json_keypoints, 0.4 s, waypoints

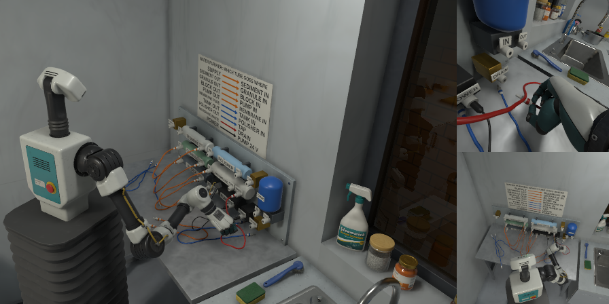R 390 -497 885, 36 -11 -93, -23 -97 3, 0, tips 18 37 106, 19 53 108, 7 45 63, -10 42 56, -22 41 51. Base. Camera -906 -1128 1970, 80 41 -44, 47 -88 5
{"arm": {"points": [347.0, -484.1, 996.5, 392.6, -487.7, 885.1, 388.1, -507.1, 885.7], "thumb": [17.6, 36.6, 105.9], "index": [18.9, 53.0, 107.8], "middle": [6.8, 44.6, 63.1], "ring": [-9.8, 42.4, 56.2], "little": [-21.8, 41.5, 51.0]}, "base": [0.0, 0.0, 0.000]}

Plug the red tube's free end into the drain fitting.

{"arm": {"points": [371.5, -501.5, 972.4, 419.3, -515.2, 862.7, 409.9, -532.8, 862.6], "thumb": [19.4, 46.3, 100.2], "index": [21.6, 43.1, 101.4], "middle": [6.9, 44.6, 63.1], "ring": [-10.2, 41.9, 56.6], "little": [-21.2, 40.7, 51.8]}, "base": [0.1, 0.1, 0.000]}
